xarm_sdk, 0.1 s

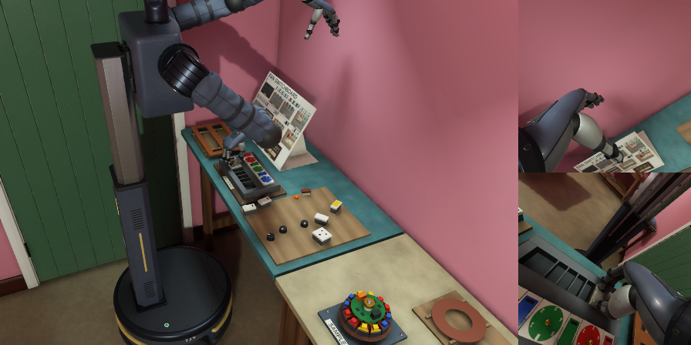R 305 4 866, 7 0 -100, -100 -1 -7, 16, tips 15 30 124, 24 61 124, 6 61 124, -10 40 66, -21 39 60. L 605 -65 1372, 0 0 -100, -100 0 0, 96, tips 15 12 123, 21 -106 124, 4 -106 125, -13 -107 122, -28 -104 102. Base. Camera -242 -1384 1853, 35 74 -57, 91 -41 3
right.set_servo_cartesian([305.4, 4.5, 865.6, -176.0, 0.1, -89.2])
right.set_gripper_position(144)
right.move_thumb(15.4, 29.7, 124.2)
right.move_index(24.2, 61.1, 124.3)
right.move_middle(6.5, 60.9, 124.4)
right.move_ring(-9.7, 40.4, 65.8)
right.move_little(-21.3, 39.2, 59.6)
left.set_servo_cartesian([604.8, -65.4, 1372.3, -179.9, 0.0, -90.0])
left.set_gripper_position(850)
left.move_thumb(15.1, 12.0, 123.1)
left.move_index(21.1, -105.7, 124.2)
left.move_middle(4.0, -106.2, 125.3)
left.move_ring(-12.5, -106.9, 121.5)
left.move_little(-28.1, -104.4, 102.2)
base.move(0.0, 0.0, 0.0)

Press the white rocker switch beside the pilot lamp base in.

right.set_servo_cartesian([306.6, 3.6, 853.0, -175.8, -0.1, -89.4])
right.set_gripper_position(0)
right.move_thumb(16.4, 42.7, 120.2)
right.move_index(23.2, 57.1, 123.3)
right.move_middle(6.5, 55.9, 122.4)
right.move_ring(-9.7, 40.4, 62.8)
right.move_little(-21.3, 39.2, 56.6)
left.set_servo_cartesian([606.7, -65.1, 1371.4, -180.0, 0.0, -90.0])
